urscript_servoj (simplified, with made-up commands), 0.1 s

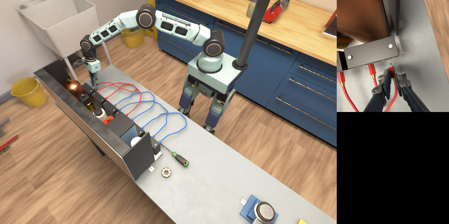R joints 56 64 12 54 0 54 -51, 515 -513 69, 23 0 -97, 0 -100 0, 12. Torso joints 430. Base. Camera 831 409 976, -42 -39 -82, -66 75 -2
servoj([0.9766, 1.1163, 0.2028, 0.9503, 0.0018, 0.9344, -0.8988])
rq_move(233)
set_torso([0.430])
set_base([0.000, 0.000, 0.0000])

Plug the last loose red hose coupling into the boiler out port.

servoj([0.9776, 1.1188, 0.2032, 0.9451, 0.0016, 0.9377, -0.9010])
rq_move(254)
set_base([0.000, 0.000, -0.0001])
